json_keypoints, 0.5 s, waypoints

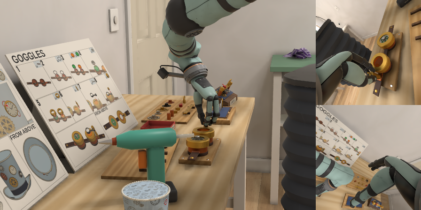R 405 0 407, 0 0 -100, 100 0 0, 81, tips 13 -10 103, 18 89 104, 3 90 105. L 374 65 61, 0 -1 -100, 95 -31 0, 5, tips 13 -29 104, 20 -47 105, 6 -47 105. Camera -214 1082 374, 57 -79 -22, -81 -58 -3
{"right": {"points": [404.4, 0.0, 526.5, 354.2, 0.1, 406.5, 454.8, 0.1, 406.6], "thumb": [12.6, -10.3, 103.3], "index": [17.8, 89.0, 104.3], "middle": [3.4, 89.6, 105.3]}, "left": {"points": [373.9, 65.7, 181.5, 385.8, 60.8, 61.5, 362.0, 68.5, 61.5], "thumb": [12.9, -29.1, 104.5], "index": [20.4, -46.9, 105.1], "middle": [5.7, -46.6, 104.5]}}

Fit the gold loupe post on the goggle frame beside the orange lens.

{"right": {"points": [404.7, 0.3, 526.4, 354.6, 0.3, 406.4, 455.2, 0.3, 406.5]}, "left": {"points": [374.0, 64.2, 185.8, 385.4, 55.7, 65.9, 362.9, 71.8, 65.8], "thumb": [12.8, -27.5, 104.7], "index": [20.4, -48.7, 105.0], "middle": [5.8, -48.2, 104.1]}}
